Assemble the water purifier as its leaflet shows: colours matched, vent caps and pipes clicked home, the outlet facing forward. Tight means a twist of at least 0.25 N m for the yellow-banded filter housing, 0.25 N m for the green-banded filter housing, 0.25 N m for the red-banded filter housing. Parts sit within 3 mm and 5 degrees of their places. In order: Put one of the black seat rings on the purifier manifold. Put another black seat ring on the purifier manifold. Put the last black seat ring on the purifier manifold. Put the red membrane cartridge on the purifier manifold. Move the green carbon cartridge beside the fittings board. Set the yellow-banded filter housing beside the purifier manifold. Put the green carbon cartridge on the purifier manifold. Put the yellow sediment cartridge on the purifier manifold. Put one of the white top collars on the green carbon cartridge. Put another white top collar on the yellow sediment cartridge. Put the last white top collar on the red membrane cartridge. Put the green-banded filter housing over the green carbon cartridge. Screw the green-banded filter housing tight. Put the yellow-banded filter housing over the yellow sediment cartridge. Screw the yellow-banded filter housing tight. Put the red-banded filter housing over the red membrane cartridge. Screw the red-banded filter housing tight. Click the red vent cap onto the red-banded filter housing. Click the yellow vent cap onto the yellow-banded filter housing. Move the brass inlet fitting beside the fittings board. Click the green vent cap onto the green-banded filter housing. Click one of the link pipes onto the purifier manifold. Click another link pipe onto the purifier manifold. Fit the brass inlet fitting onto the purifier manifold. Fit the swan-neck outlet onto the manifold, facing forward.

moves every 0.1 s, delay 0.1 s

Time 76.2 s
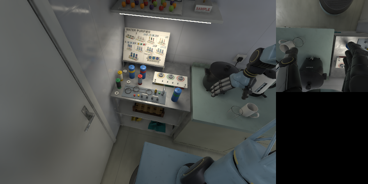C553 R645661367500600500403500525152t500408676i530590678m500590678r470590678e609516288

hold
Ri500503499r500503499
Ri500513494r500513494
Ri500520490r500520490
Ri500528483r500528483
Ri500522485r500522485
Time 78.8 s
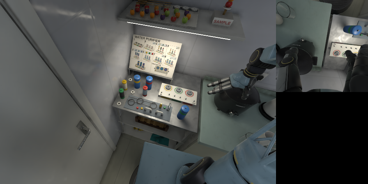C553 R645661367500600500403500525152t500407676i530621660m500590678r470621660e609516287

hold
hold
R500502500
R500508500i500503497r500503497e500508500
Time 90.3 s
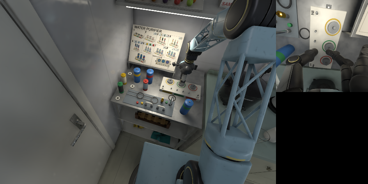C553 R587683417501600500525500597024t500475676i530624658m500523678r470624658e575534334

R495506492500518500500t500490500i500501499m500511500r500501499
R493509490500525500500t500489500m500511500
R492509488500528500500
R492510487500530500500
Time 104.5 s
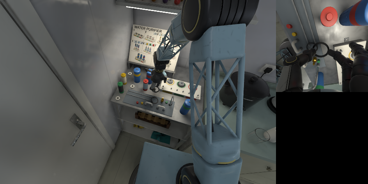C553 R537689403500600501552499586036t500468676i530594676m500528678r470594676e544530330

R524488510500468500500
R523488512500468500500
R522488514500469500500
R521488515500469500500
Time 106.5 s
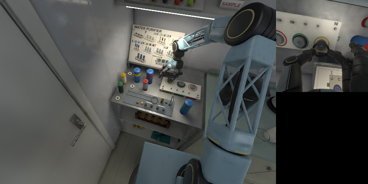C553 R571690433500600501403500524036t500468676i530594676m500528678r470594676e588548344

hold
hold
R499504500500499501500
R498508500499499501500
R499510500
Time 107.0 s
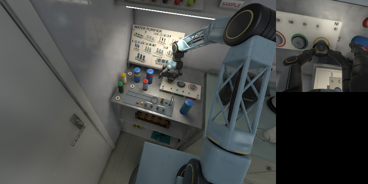C553 R571692433500600501403500523036t500468676i530594676m500528678r470594676e588549345

R499509501
R500510500
R501511500
R500510500
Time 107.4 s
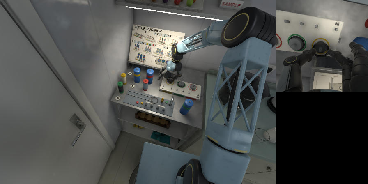C553 R570696433500600500403500523036t500468676i530594676m500528678r470594676e588552347

R500507500
R500504499
hold
hold
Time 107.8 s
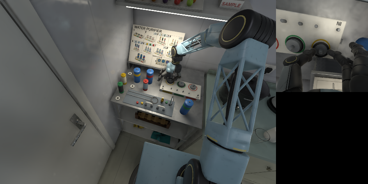C553 R570700433500600500403500523036t500468676i530594676m500528678r470594676e588554348

hold
Rt500506498i500503499m500491497r500503499
Rt500501500i500512494m500498499r500512494
Rt500495500i500522488m500506500r500522488
Rt500493500i500521487m500509500r500521487
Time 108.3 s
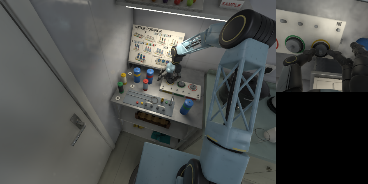C553 R570700433500600500403500523036t500468676i530601673m500528678r470601673e588554348

Rt500492500i500516489r500516489
Rt500496500i500511491r500511491
hold
hold
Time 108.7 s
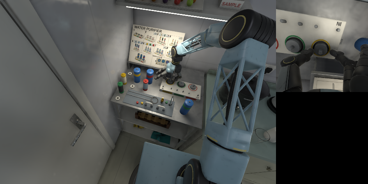C553 R570700433500600500403500523051t500462676i530622659m500536678r470622659e588554348

R500495500
R500487500i500501499r500501499
R500483498500501500500
R499485494500504500500
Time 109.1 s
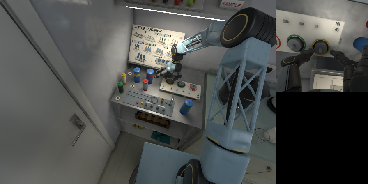C553 R570696433500600500403499523052t500462676i530624657m500537678r470624657e588552347

R498489486500509501500
R496491474501516501500
R494490463501522502500
R491489456501527503500
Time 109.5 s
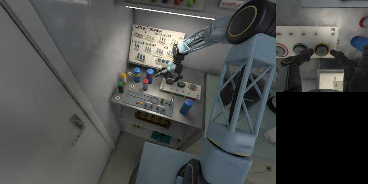C553 R569691425498600502409498541052t500462676i530625657m500537678r470624657e586545342

R489489455500530504500
R484489456500531504500
R478489460500531504500
R472489465499530505500
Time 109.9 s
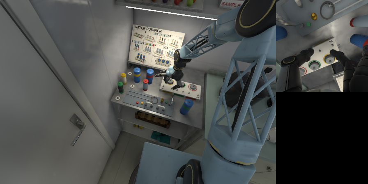C553 R563687405494600505437492577052t500462676i530625657m500537678r470625657e580531330

R466489470498530505500
R461491475498530505500
R459499478498528505500
R463511482498525504500
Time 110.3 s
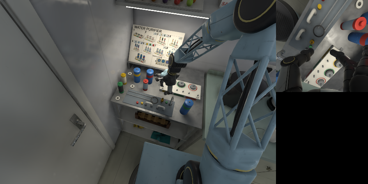C553 R547682393489599508479490597052t500462676i530625657m500537678r470625657e570522320

R472524487499519503500
R481535492499512503500
R490535495499506502500
R497527498500503501500
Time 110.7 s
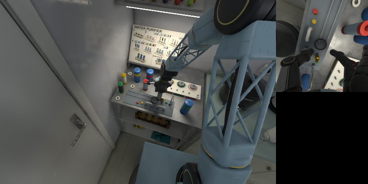C553 R536694388487599508505492600052t500462676i530625657m500537678r470625657e561525325

R499515499
R500506499
hold
hold
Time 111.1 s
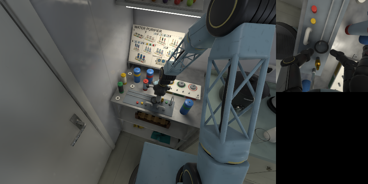C553 R536700387487599509507492599052t500462676i530625657m500537678r470625657e561529330

hold
R501506502
R500513503500500499500
R500516503
R499514502
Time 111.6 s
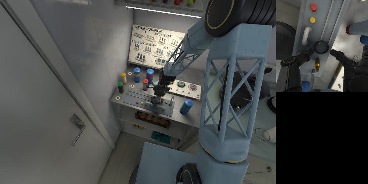C553 R536703388487599509507492599052t500462676i530625657m500537678r470625657e560531332

R500512500
R500509500
R500505500
hold
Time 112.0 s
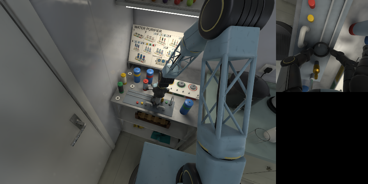C553 R536708388488599509507492599052t500462676i530625657m500537678r470625657e559535337

hold
Rt500502500m500498500
Rt500506500m500494500
Rt500509500m500491500
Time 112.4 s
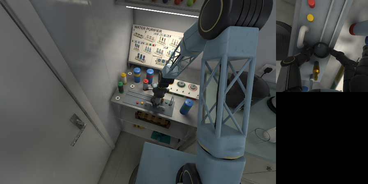C553 R536709388488599509507492599052t500462676i530625657m500537678r470625657e559535337

Rt500511500m500501500
Rt500500499i500500501m500498500r500500501
Rt500501499i500496504m500493498r500496504
Rt500502498i500493506m500486496r500493506
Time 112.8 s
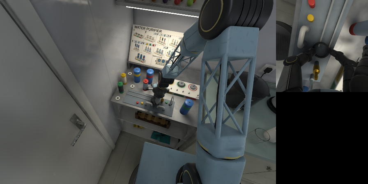C553 R536709388488599509507492599043t500469676i530625657m500535678r470625657e559535337

Rt500505499i500493506m500489497r500493506
R500498499t500508498i500492506m500490498r500492506
R500494499i500492506r500492506
R500491500i500492506r500492506
